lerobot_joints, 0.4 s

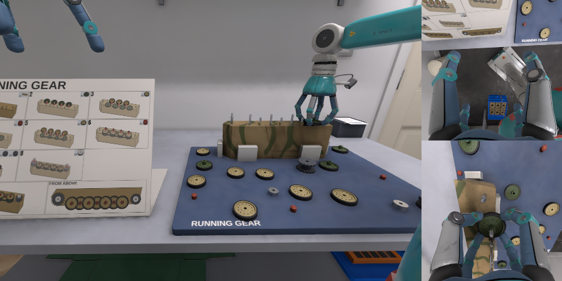R joints -16 92 13 90 -88 87 83, 312 -645 945, 0 0 -100, -5 100 0, 44, tips 0 -29 123, 28 0 123, 0 28 123, -29 0 123. L joints 110 19 -70 75 -73 97 -10, 415 -52 1112, 0 0 -100, 0 -100 0, 126, tips 0 73 123, 73 0 123, 0 -73 123, -73 0 123. Torso joints 444. Base. Head -43 21. Camera 145 -63 1076, 68 -64 -36, -68 -73 0
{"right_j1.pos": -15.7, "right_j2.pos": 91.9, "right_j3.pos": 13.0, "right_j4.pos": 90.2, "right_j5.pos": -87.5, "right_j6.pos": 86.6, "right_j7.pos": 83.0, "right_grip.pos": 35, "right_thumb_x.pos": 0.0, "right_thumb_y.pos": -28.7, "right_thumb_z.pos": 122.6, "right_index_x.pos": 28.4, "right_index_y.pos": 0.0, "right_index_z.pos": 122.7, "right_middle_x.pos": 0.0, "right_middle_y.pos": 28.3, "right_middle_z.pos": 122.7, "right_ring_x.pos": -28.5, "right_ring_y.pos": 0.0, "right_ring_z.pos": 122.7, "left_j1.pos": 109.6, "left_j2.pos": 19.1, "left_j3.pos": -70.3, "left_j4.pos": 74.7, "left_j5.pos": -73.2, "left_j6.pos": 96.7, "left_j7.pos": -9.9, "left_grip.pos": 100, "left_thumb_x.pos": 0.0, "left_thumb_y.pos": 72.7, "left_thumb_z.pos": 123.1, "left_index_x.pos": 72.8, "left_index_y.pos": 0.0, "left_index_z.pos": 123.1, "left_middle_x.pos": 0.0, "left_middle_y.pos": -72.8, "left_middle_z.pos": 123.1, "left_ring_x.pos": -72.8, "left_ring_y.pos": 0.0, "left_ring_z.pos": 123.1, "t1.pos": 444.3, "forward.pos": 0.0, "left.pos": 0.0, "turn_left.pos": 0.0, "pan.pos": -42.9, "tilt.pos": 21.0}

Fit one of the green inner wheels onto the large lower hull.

{"right_j1.pos": -14.8, "right_j2.pos": 91.3, "right_j3.pos": 11.2, "right_j4.pos": 90.0, "right_j5.pos": -88.1, "right_j6.pos": 85.7, "right_j7.pos": 82.9, "right_grip.pos": 23, "right_thumb_x.pos": 0.0, "right_thumb_y.pos": -19.7, "right_thumb_z.pos": 119.7, "right_index_x.pos": 13.7, "right_index_y.pos": 0.0, "right_index_z.pos": 117.3, "right_middle_x.pos": 0.0, "right_middle_y.pos": 13.5, "right_middle_z.pos": 117.3, "right_ring_x.pos": -13.6, "right_ring_y.pos": 0.0, "right_ring_z.pos": 117.3, "left_j1.pos": 109.7, "left_j2.pos": 18.9, "left_j3.pos": -70.4, "left_j4.pos": 74.4, "left_j5.pos": -73.2, "left_j6.pos": 96.7, "left_j7.pos": -10.0, "left_grip.pos": 100, "left_thumb_x.pos": 0.0, "left_thumb_y.pos": 72.7, "left_thumb_z.pos": 123.1, "left_index_x.pos": 72.8, "left_index_y.pos": 0.0, "left_index_z.pos": 123.1, "left_middle_x.pos": 0.0, "left_middle_y.pos": -72.8, "left_middle_z.pos": 123.1, "left_ring_x.pos": -72.8, "left_ring_y.pos": 0.0, "left_ring_z.pos": 123.1, "t1.pos": 444.3, "forward.pos": -0.1, "left.pos": 0.0, "turn_left.pos": 0.0, "pan.pos": -42.9, "tilt.pos": 21.0}
